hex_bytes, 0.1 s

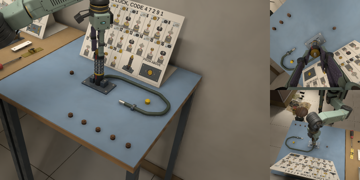R -91 510 896, 0 100 0, -40 0 92, 32. Base. Camera 679, 5 61 79, 100 -8 0

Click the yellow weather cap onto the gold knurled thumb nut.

800800800800800800ACF800800800
